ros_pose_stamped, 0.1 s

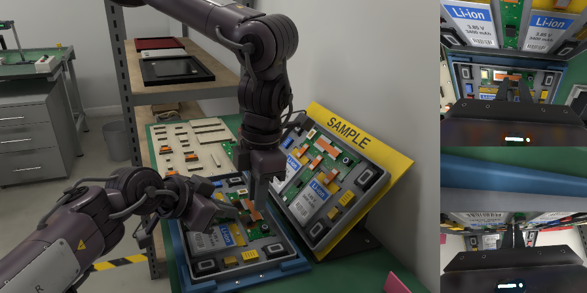R 496 57 18, 77 26 -58, -30 95 2, 3. L 547 44 45, 0 0 -100, 1 -100 0, 21. Base. Camera 358 -368 399, 24 85 -47, 96 -28 0
right_pose: {position: {x: 0.4960, y: 0.0571, z: 0.0183}, orientation: {x: -0.130, y: 0.879, z: 0.079, w: 0.452}}
right_gripper: {position: 0.0026}
left_pose: {position: {x: 0.5470, y: 0.0445, z: 0.0446}, orientation: {x: -1.000, y: -0.004, z: 0.000, w: 0.001}}
left_gripper: {position: 0.0208}
base: {forward: 0.0000, left: 0.0000, turn_left: 0.000}

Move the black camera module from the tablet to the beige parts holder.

right_pose: {position: {x: 0.4927, y: 0.0532, z: -0.0066}, orientation: {x: -0.136, y: 0.888, z: 0.068, w: 0.433}}
right_gripper: {position: 0.0062}
left_pose: {position: {x: 0.5494, y: 0.0149, z: 0.0410}, orientation: {x: -1.000, y: -0.004, z: 0.000, w: 0.001}}
base: {forward: 0.0002, left: 0.0002, turn_left: 0.001}
